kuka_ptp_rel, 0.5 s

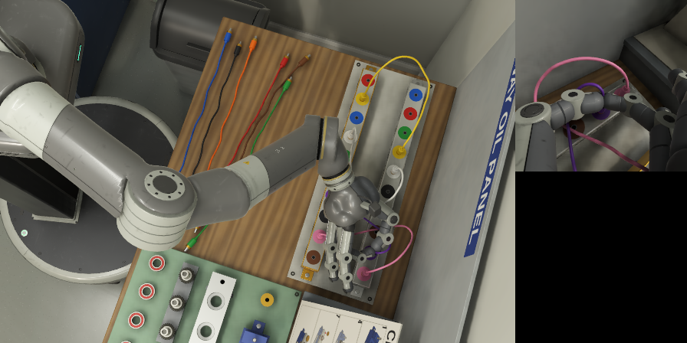R joints 38 80 52 91 69 -90 58, 771 -196 65, 52 -66 -55, -76 -65 7, 0, tips 0 -9 157, 30 94 176, 0 11 160, -30 94 177. Torso joints 872. Base. Camera 543 -364 1408, -2 23 -97, 99 10 0

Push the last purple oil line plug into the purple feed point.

PTP_REL {A1 -0.29, A2 0.57, A3 -0.39, A4 -0.62, A5 -0.43, A6 0.36, A7 0.07}
